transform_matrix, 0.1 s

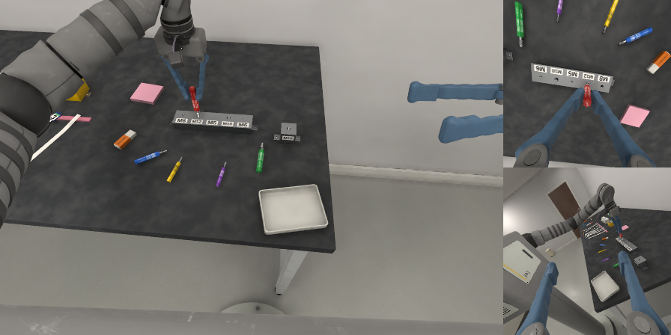R 387 -248 295, 9 98 -19, 92 -15 -35, 124. L 631 170 105, 0 0 -100, 6 100 0, 12. Camera 91 2 565, 56 2 -83, 3 -100 0
right matrix: 0.371 0.924 0.089 0.387 0.148 -0.154 0.977 -0.248 0.917 -0.349 -0.194 0.295; gripper: 0.124
left matrix: -0.998 0.064 0.000 0.631 0.064 0.998 0.000 0.170 0.000 0.000 -1.000 0.105; gripper: 0.012

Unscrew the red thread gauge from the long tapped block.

left matrix: -0.998 0.058 0.000 0.631 0.058 0.998 0.000 0.170 0.000 0.000 -1.000 0.105; gripper: 0.027
